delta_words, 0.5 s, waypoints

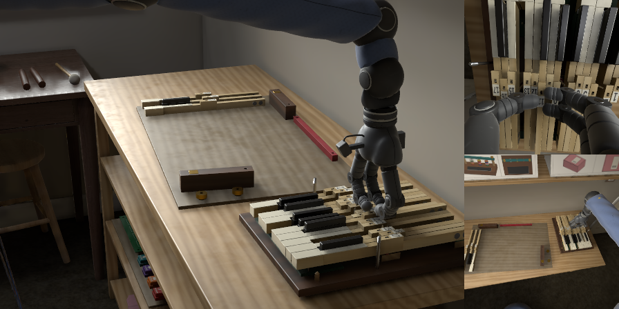R 267 642 1312, 3 100 1, -32 1 95, 5, tips 0 -15 159, 15 13 160, -15 13 161. Base. Camera 714, 0 37 93, 100 1 0

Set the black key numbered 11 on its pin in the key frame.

R right 1 down 4 tipaway 0 open 5t500497500i500503500m500503500 B500500500
